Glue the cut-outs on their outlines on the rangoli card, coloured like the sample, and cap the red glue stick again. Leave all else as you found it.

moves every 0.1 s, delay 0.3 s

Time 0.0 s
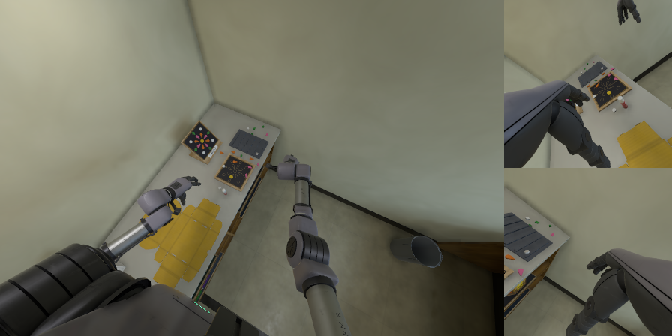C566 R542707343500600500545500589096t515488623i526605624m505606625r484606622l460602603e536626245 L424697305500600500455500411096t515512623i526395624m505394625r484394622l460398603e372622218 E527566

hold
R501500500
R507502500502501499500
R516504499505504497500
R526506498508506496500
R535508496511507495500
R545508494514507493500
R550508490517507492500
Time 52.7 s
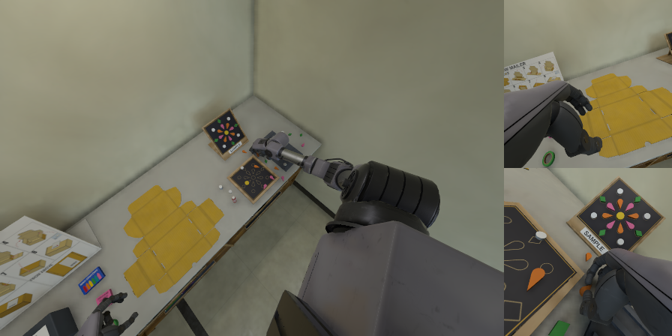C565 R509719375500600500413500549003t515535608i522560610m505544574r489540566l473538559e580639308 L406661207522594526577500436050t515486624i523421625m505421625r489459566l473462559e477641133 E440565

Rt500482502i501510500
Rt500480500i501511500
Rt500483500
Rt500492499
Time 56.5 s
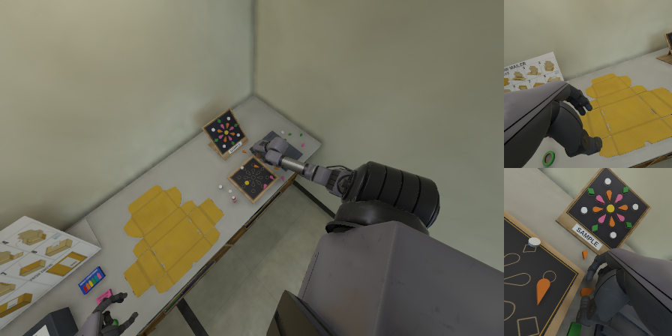C565 R510718372500600500426500567015t516525608i523565609m505544574r489540566l473538560e581642302 L406661207522594526577500436050t515486624i523421625m505421625r489459566l473462559e477641133 E440565

Rt500504500i500495500
Rt500504500i500495500
Rt500504500i500495500
Rt499504500i499495500
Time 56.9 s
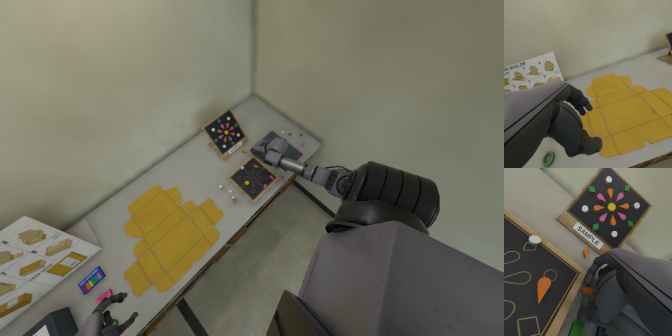C565 R510719372500600500426500567009t516528608i522559609m505544574r489540566l473538560e581642302 L406661207522594526577500436050t515486624i523421625m505421625r489459566l473462559e477641133 E440565

Rt499504500i499495500
R501501500t500501499i500498498l500500499
R501500500t502504497i500496496m500500498r500500498l500500498
R499491498500499499500t502507496i500494495m500500497r500500497l500500497
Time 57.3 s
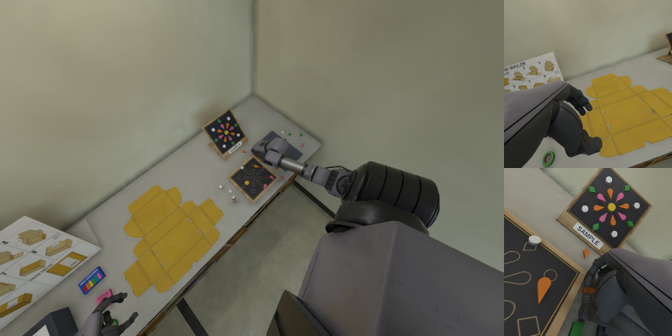C565 R510719372500600500426500567004t515531609i522555611m505544574r489540566l473538560e581642302 L406661207522594526577500436050t515486624i523421625m505421625r489459566l473462559e477641133 E440565

R496481493500497500500m500500497
R489476479500490500500t501508497i499493496m500500497r500500497l500500498
R482477463500483500500m500500497r500500497l500500498
R476481452500479500500m500500497l500500498
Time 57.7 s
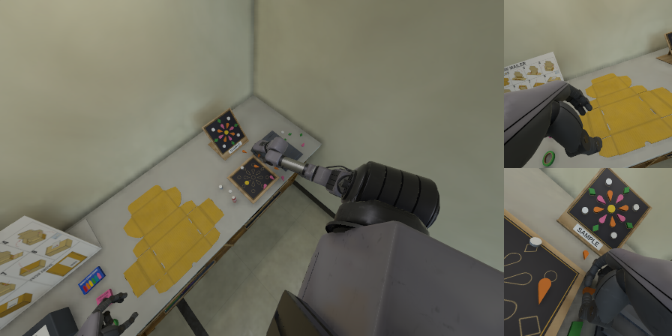C565 R509715371500600500424500566004t515530608i522555609m505544571r489540563l473538557e583641302 L406661207522594526577500436050t515486624i523421625m505421625r489459566l473462559e477641133 E440565

R473483446499477500500t502508497m500500497r500500497l500500498
R472483445499476500500
R473484446499476500500m500500497r500501497l500501498
R472486445499476500500
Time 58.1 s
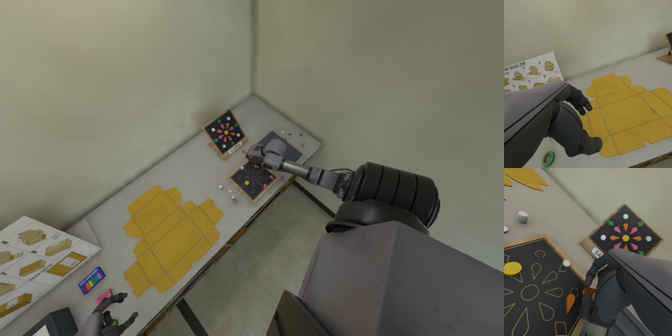C565 R501706353501600501409500542004t515530608i522555609m505544568r489540560l473538555e587642296 L406661207522594526577499436050t515486624i523421625m505421625r489459566l473462559e477641133 E440565

R472488445499476500500m500500497r500501498l500501498
R471490444499475500500
R472492446499476500500
R474494449499477501500t503508497m500501499r500501499l500501499
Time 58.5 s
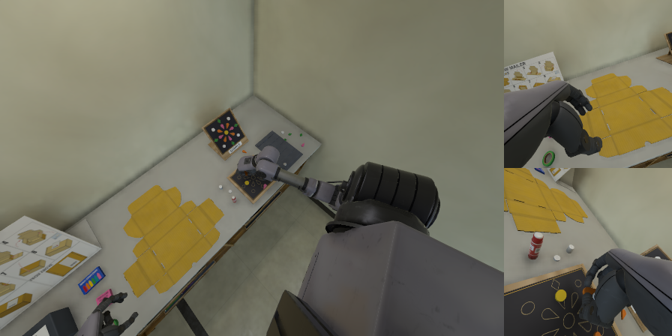C565 R490700330501600501400501509004t515530608i522555609m505544565r488541557l473539553e580648284 L406661207522594526577499436050t515486624i523421625m505421625r489459566l473462559e477641133 E440565

R477497455499480501500
R484503469499486500500
R491508485499493499500
R497508495
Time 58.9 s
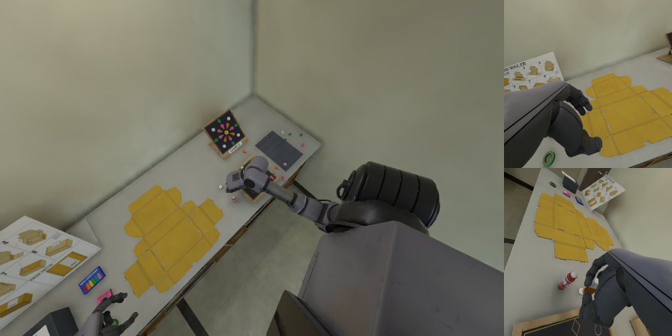C565 R479698309500600501403500476005t515530608i522555609m505545563r488542556l472539551e566652269 L406661207522594526577499436050t515486624i523421625m505421625r489459566l473462559e477641133 E440565

hold
hold
Rt500505499i500496499r500501500l500501499
R500497501t499503500i500497500
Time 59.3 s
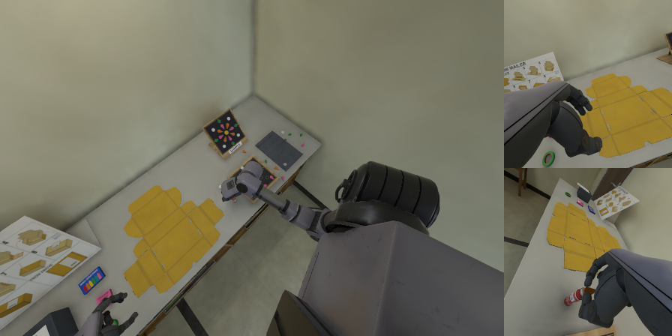C565 R477700304501600500405501470000t516534607i521551607m505545563r488542556l472540551e562653265 L406661207522594526577500436050t515486624i523421625m505421625r489459566l473462559e477641133 E440565

R501494501t498499502i500501503m500499511r500498510l501498509
R505492505500498500500t499503502l501497509
R507493507500496500500t500504501
R505496505
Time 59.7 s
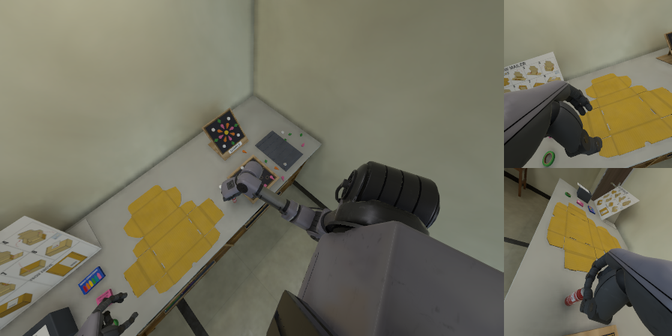C565 R477699305501600500404500470000t516537607i521549608m505544565r488542558l472540552e563653266 L406661207522594526577500436050t515486624i523421625m505421625r489459566l473462559e477641133 E440565

Rt500501500m500500501
Rt500502499i500497499m500500499r500500499l500500499
Rt500502498m500500497r500500497l500500498
Rl500500497
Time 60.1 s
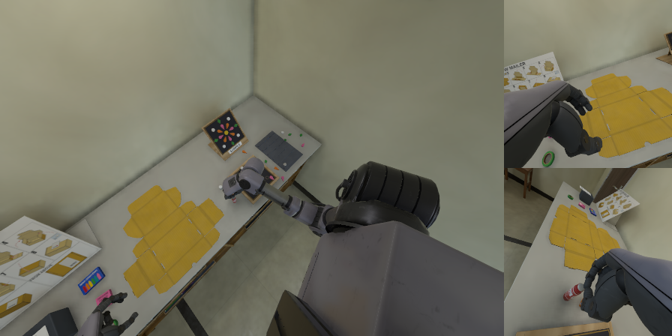C565 R479697306500600500406501467000t516539609i521551610m505544574r489540566l473537559e565652269 L406661207522594526577500436050t515486624i523421625m505421625r489459566l473462559e477641133 E440565

Rm500500497r500500497
Rm500500497l500501498
Rr500501498
Rl500501499
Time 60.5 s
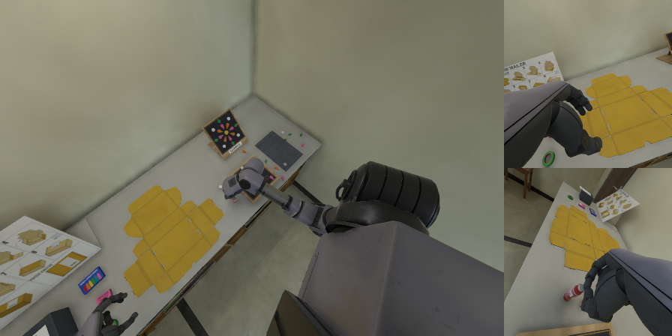C565 R479697306501600500406501467000t515539608i521550609m505544570r489541562l473537556e565652269 L406661207522594526577500436050t515486624i523421625m505421625r489459566l473462559e477641133 E440565

hold
R499500501500501500500t501501499i500500499
R497500504500504500500t500493502i501509501m500500502r500499502l500500502
R495499508500507500500t500485501i502519501m500500505r500499505l500499504
R492499511500510500500t500482500i502521500m500500505
R491502514500512500500m500500504
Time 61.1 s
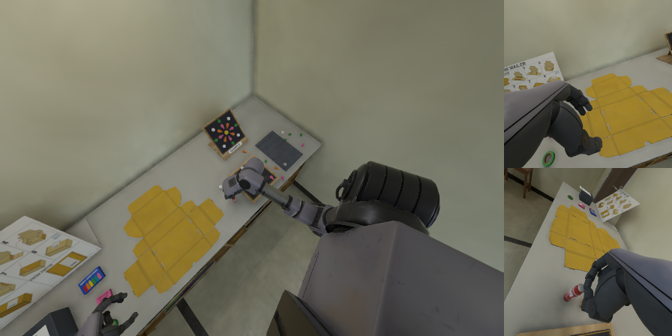C565 R479697307501600500405501468000t515539608i521550609m505544569r488541561l473539555e565652269 L406661207522594526577500436050t515486624i523421625m505421625r489459566l473462559e477641133 E440565

R489508515500514500500
R490515515500514500500i500502500
R491521512501512501500
R493522510501509501500
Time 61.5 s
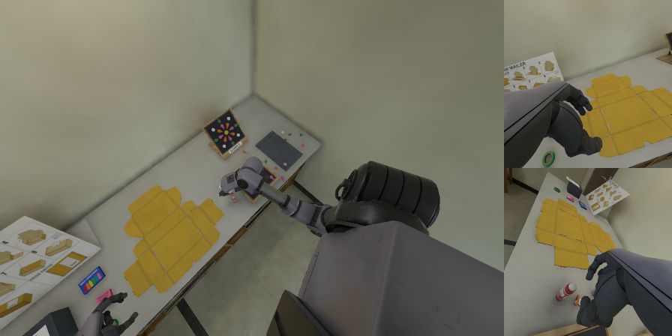C565 R475698312501600500401501483021t515521608i523571609m505544574r489540566l473538559e562653270 L406661207522594526577500436050t515486624i523421625m505421625r489459566l473462559e477641133 E440565

R495520507501507500500
R496516506501506500500
R497511504500504500500
R498507502
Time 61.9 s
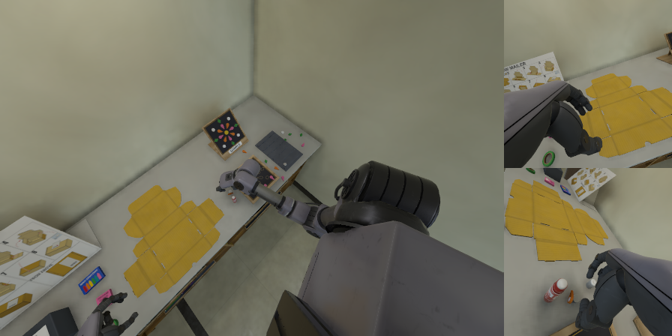C565 R472706317500600500400500499023t515520608i523572609m505544574r489540566l473538559e558653270 L406661207522594526577500436050t515486624i523421625m505421625r489459566l473462559e477641133 E440565

hold
hold
hold
hold
